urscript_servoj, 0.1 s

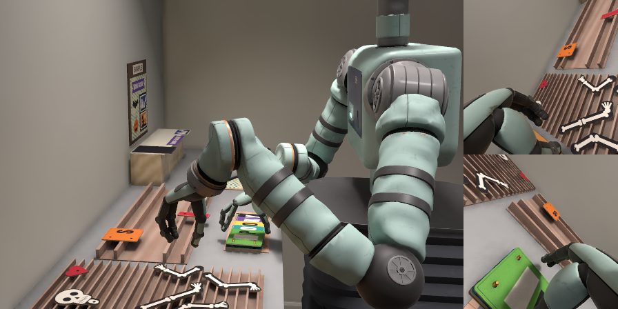R joints 22 21 -61 126 33 -127 114, 317 -44 35, 2 0 -100, 100 -4 2, 81, tips 13 -15 101, 18 90 104, 3 93 103. L joints 10 42 9 128 87 -108 36, 403 304 159, 0 0 -100, -91 42 0, 32, tips 13 -17 104, 20 -62 105, 6 -62 105. Torso joints 284. Base. Camera 260 1084 505, 8 -97 -25, -100 -9 2
servoj([0.3788, 0.3740, -1.0672, 2.2035, 0.5833, -2.2195, 1.9844]) # right
rq_move(0) # right
set_thumb([0.013, -0.015, 0.101]) # right
set_index([0.018, 0.090, 0.104]) # right
set_middle([0.003, 0.093, 0.103]) # right
servoj([0.1659, 0.7300, 0.1492, 2.2345, 1.5234, -1.8932, 0.6255]) # left
rq_move(153) # left
set_thumb([0.013, -0.017, 0.104]) # left
set_index([0.020, -0.062, 0.105]) # left
set_middle([0.006, -0.062, 0.105]) # left
set_torso([0.284])
set_base([0.000, 0.000, 0.0000])

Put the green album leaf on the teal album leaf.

servoj([0.3736, 0.3534, -1.0386, 2.2356, 0.6210, -2.2871, 1.9846]) # right
set_index([0.018, 0.093, 0.102]) # right
set_middle([0.003, 0.094, 0.103]) # right
servoj([0.1665, 0.7307, 0.1492, 2.2350, 1.5240, -1.8937, 0.6265]) # left
set_thumb([0.013, -0.017, 0.105]) # left
set_middle([0.005, -0.062, 0.105]) # left
set_base([0.000, 0.000, 0.0001])
